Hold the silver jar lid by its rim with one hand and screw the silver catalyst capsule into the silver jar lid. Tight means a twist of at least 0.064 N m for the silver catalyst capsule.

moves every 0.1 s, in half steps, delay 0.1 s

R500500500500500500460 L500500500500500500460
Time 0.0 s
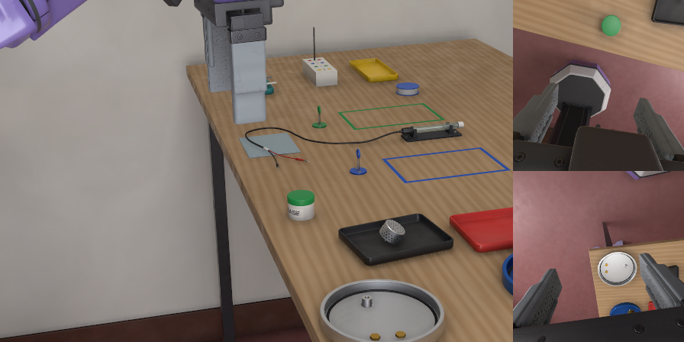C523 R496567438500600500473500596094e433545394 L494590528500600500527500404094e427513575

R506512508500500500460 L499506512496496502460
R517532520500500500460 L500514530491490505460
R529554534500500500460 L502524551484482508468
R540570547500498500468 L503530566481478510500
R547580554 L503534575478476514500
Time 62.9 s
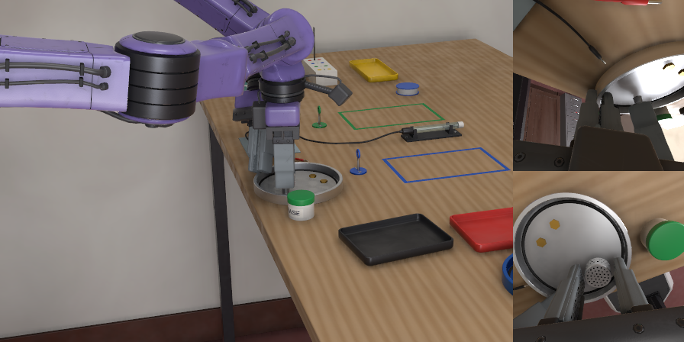C523 R508634550499600500505500400037e473570475 L498636565489583446579474445007e434547611

R500500500502366499500
R500500500501366502500
R500500500500374500500
R501500502500414500500
R501500502500456500500
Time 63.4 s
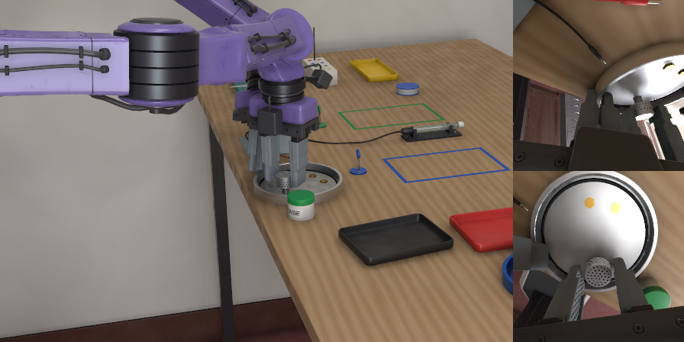C523 R509634550500600500587500451037e473565475 L498636565489583445579474445007e434547611

R500500500
hold
hold
R500500500500548500491
R500500500500594500500
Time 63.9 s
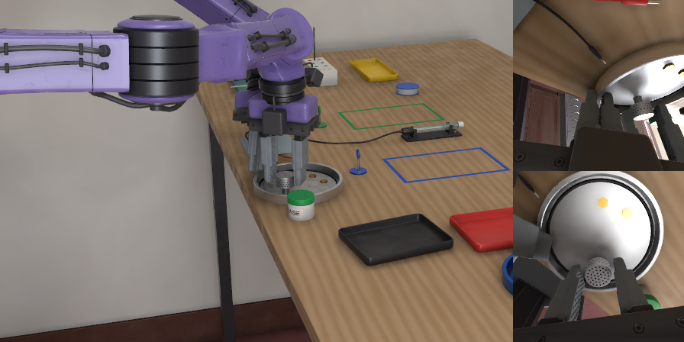C523 R509634550500600500592500460037e473565476 L498636565489583446579474445007e434547611

R500500500500626500500e498522496
R500500500500632500497
R500500500500634500500
R500500500500634500496
R500500500500634500508
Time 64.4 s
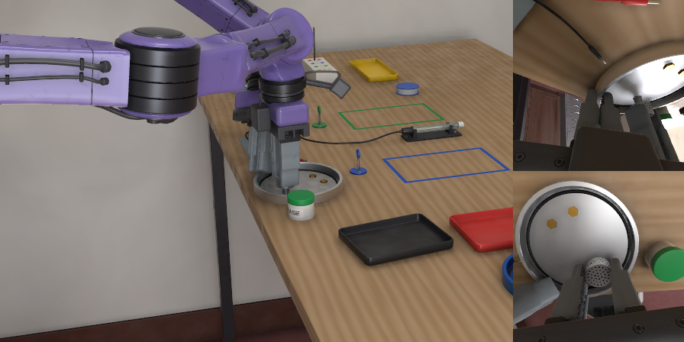C523 R508634550500600500520500402029e473568475 L498636565489583445579474445007e434547611

R500500500500634500500
R500500500500634500500
R500500500500634500500
R500500500498634501500
R500500500498634501500
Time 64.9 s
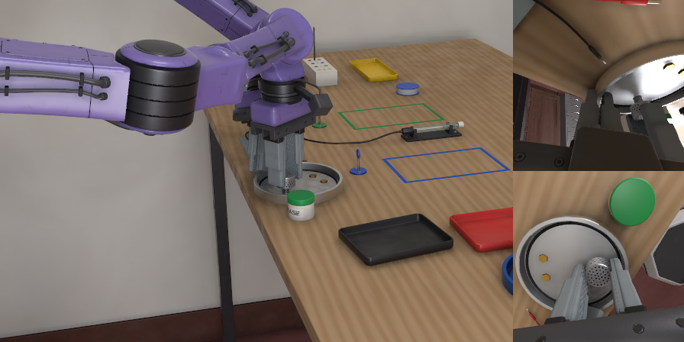C523 R509634550500600500425500434029e472572475 L498636565489583445579474445007e434547611

R500500500500634500500
R500500500500634500500e492528502
R500500500500634500500
R500500500500626500500
R500500500500586500500
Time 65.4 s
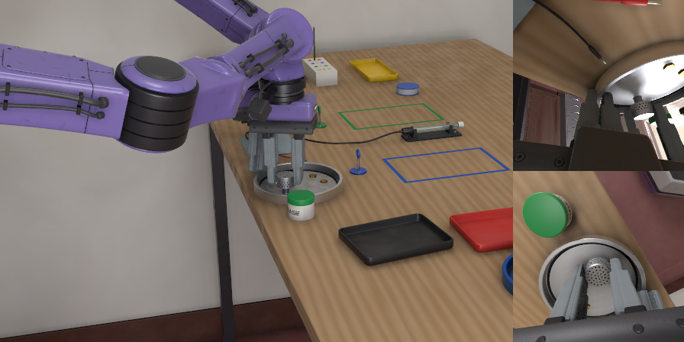C523 R509634550500600500405500531029e471577475 L498636565489583446579474445007e434547611

R500500500500542500500
hold
hold
hold
R500500500500454500510
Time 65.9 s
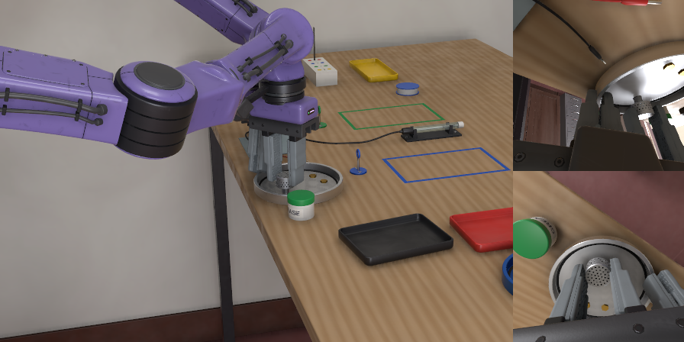C523 R509634550500600500417500556029e470579476 L498636565489583445579474445007e434547611

R500500500500408500508
R500500500500374500500
R499500498500368500500
R500500500500366500500
R500500500501366502500
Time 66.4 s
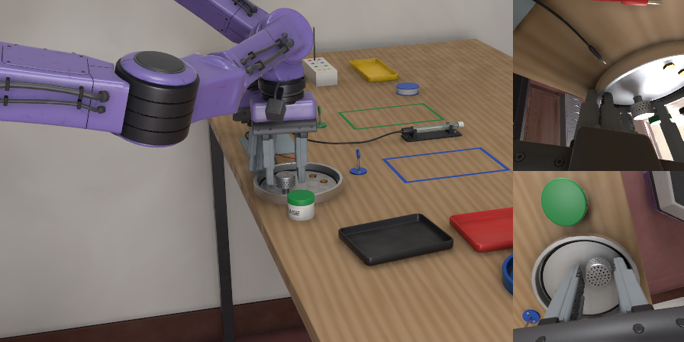C523 R508634550500600500401500484037e471576475 L498636565489583445579474445007e434547611

R500500500501366502500
R500500500500366500500
R500500500500366500500
R500500500500366500500
R500500500500368500500
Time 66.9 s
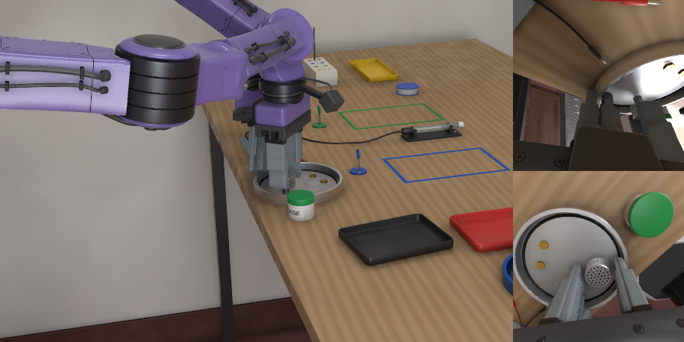C523 R509634550500600500464500407037e473571475 L498636565489583445579474445007e434547611

R500498500502368499500
R500498500503368501500e503490496
R500500500501366502500
R500500500500366500500
R498500501500374500500
